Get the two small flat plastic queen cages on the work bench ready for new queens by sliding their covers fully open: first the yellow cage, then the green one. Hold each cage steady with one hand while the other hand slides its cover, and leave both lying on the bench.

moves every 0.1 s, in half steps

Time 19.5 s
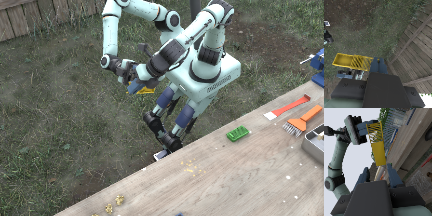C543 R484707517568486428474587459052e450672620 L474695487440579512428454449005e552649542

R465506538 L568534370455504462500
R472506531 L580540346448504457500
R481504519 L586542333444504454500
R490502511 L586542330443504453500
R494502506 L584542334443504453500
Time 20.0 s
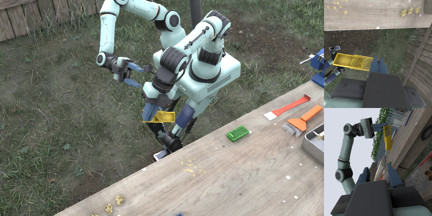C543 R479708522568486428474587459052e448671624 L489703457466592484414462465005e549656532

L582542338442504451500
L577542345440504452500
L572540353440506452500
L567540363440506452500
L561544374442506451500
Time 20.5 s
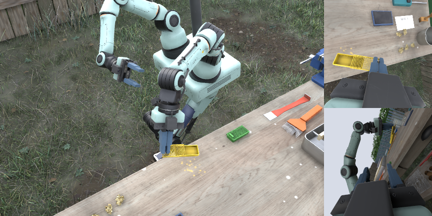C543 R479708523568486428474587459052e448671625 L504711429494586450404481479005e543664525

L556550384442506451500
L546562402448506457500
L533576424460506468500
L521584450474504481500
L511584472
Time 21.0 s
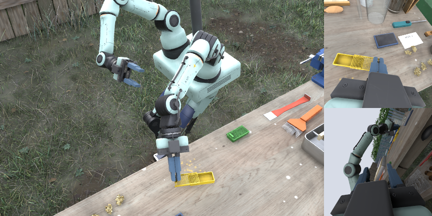C543 R479708522568486428474587459052e448671625 L512724412511568428401499484005e539669521

L506570487
L502554496
L499536498
L500524500
hold
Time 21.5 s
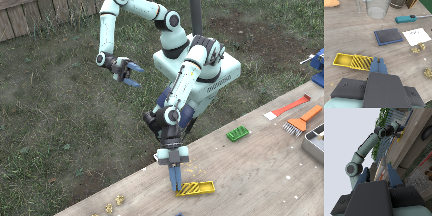C543 R479708522568486428474587459052e448671625 L513733411511567427401500485005e537673519

L500506500
hold
hold
hold
hold
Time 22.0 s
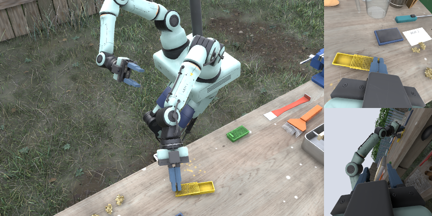C543 R479708522568486428474587459052e448671625 L513734411511567427401500485005e536673519

L500500500500500500510
L500498500
L500490500
L500482500
L500472500
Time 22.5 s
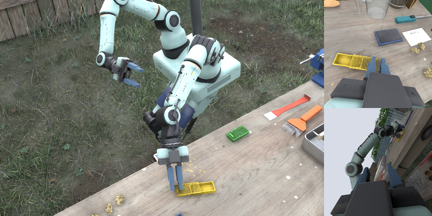C543 R479708522568486428474587459052e448671625 L513732411511567427401500485015e537672519

L500466500
L500472500
hold
hold
hold
hold
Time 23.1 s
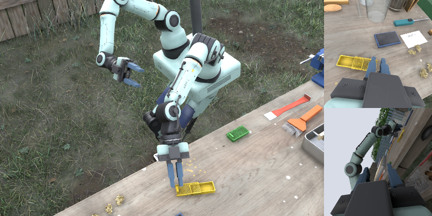C543 R479708522568486428474587459052e448671625 L513728411511567427401500485015e537671520

L506482506500500500537
L516466514500502500500
L529460529503516498500
L544464548508532498500
L560474569510546497500
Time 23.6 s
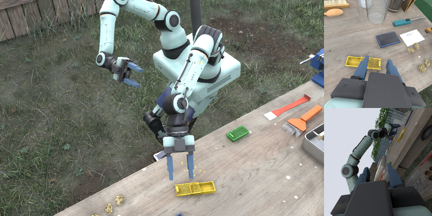C543 R479708522568486428474587459052e448671625 L516723415507568427400501491052e542665524

L573478585511554495500
L576484590510552497500
L573486585509548495500
L566490577507542496500
L564492571507538496500
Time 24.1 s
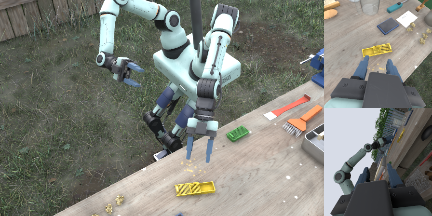C543 R479708522568486428474587459052e448671625 L531720432484573434403503526052e557651537

L563496569507534496500
L563496569505534497500
L562496570506534499500
L572498580506538499500
L587498597508544498500
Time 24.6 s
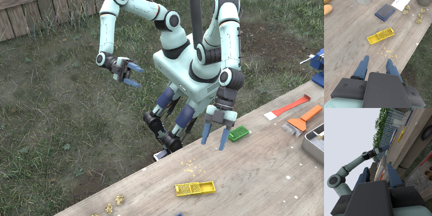C543 R479708522568486428474587459052e448671625 L543720444473576441411503545052e559645548

L602502614508550498500
L612502622508552498500e494486532
L609508621508552498500
L601516612508550498500
L583522594508544498500
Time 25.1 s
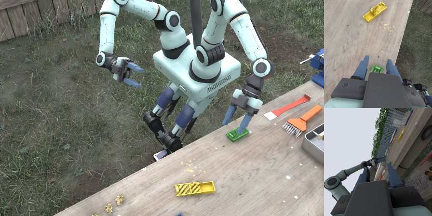C543 R479708522568486428474587459052e448671625 L564721468457580458432502573052e559643554

L565530575508538498500
L543530551507528496500
L525526529
L513518513
L506512506
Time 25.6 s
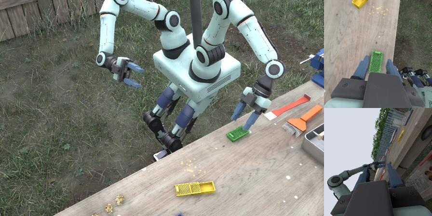C543 R479708522568486428474587459052e448671625 L572726477453582467444500583052e562644551

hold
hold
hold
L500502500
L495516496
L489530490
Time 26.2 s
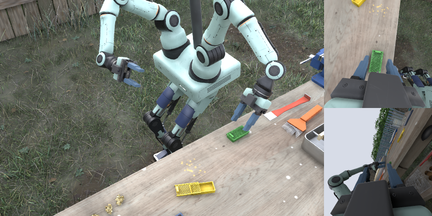C543 R479708522568486428474587459052e448671625 L572727477453582468444500583052e562644551

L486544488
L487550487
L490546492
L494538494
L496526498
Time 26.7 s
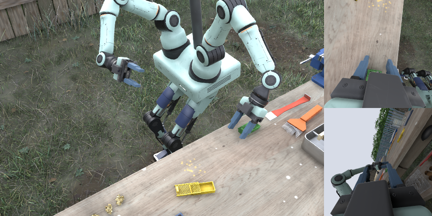C543 R479708522568486428474587459052e448671625 L570736475453582468444500583052e564646547

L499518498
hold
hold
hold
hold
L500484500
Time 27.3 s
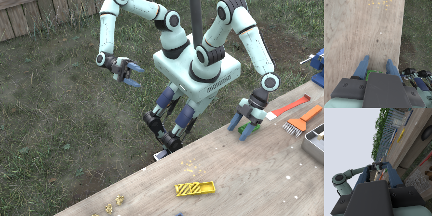C543 R479708522568486428474587459052e448671625 L569738475453582468444500583052e565647546

L504466502
L515442510
L530430519
L551438530
L565456538
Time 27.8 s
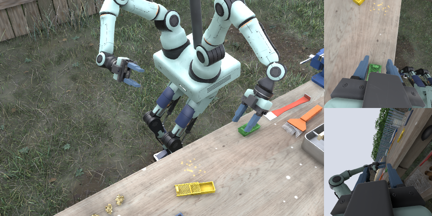C543 R479708522568486428474587459052e448671625 L574727477453582467444501583052e563645550

L566478539
L557492536
L538502524
L523506514
L511508507
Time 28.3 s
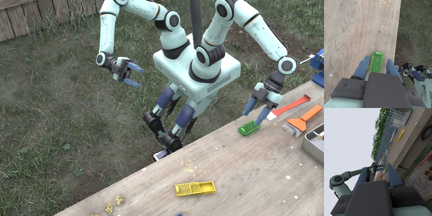C543 R479708522568486428474587459052e448671625 L583726483453582468444500583052e564645550

hold
hold
hold
hold
L495516496
L490532495
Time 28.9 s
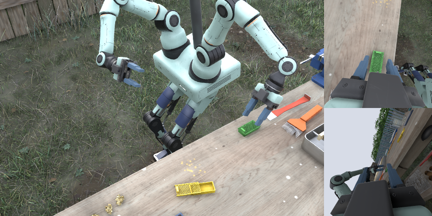C543 R479708522568486428474587459052e448671625 L583727483453582468444500583052e564645550

L486546492
L486550492
L491546494
L495538496
L497528499
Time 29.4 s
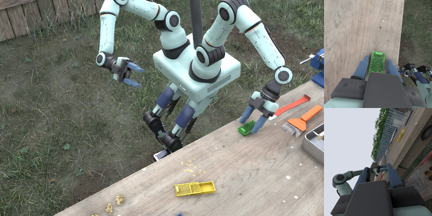C543 R479708522568486428474587459052e448671625 L581735482453582468444500583052e566646547

L499518498
hold
L500504500
hold
hold
L500500500500500500497
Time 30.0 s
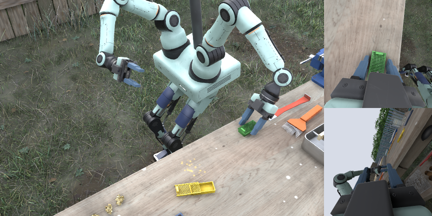C543 R479708522568486428474587459052e448671625 L581738482453582468444500583052e567647546

hold
L500500500500500500497
hold
L500500500500500500497
hold
